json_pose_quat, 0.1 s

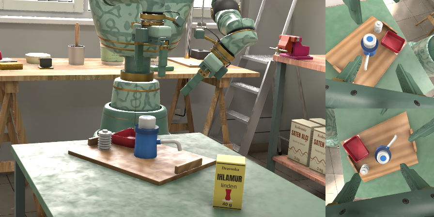R 549 31 252, 0 1 -100, 78 63 0, 86. L 546 138 206, -14 -63 -77, -97 22 -1, 74. Base. Camera 1987 -14 466, -97 6 -22, 5 100 6
{"right": {"position": [0.549, 0.031, 0.252], "rotation": [0.004, -0.431, -0.902, -0.002], "gripper": 0.086}, "left": {"position": [0.546, 0.138, 0.206], "rotation": [0.265, 0.585, -0.736, 0.215], "gripper": 0.074}, "base": [0.000, 0.000, 0.000]}

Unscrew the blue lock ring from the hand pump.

{"right": {"position": [0.550, 0.031, 0.240]}, "left": {"position": [0.546, 0.138, 0.194]}}
